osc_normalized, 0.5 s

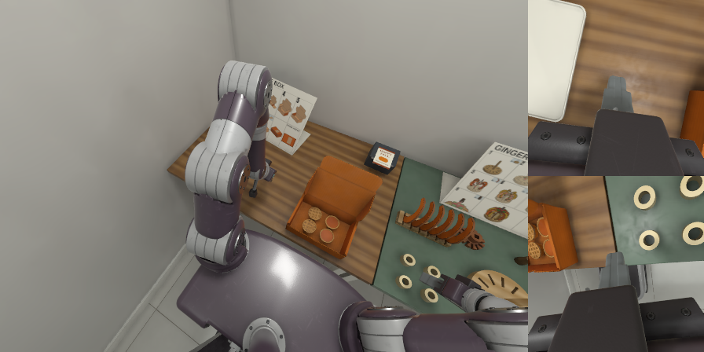R 305 -350 170, 36 31 -88, 1 -94 -33, 0. L 415 259 141, 52 9 -85, 1 -100 -10, 0. Base. Camera 15 37 838, 46 27 -85, 50 -87 0

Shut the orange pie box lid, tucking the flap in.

[-0.031, -0.010, 0.005, 0.000, -0.004, 0.000, 1.00, -0.028, -0.009, 0.014, 0.001, -0.005, 0.000, 1.00, -0.704, -0.147, -0.009]
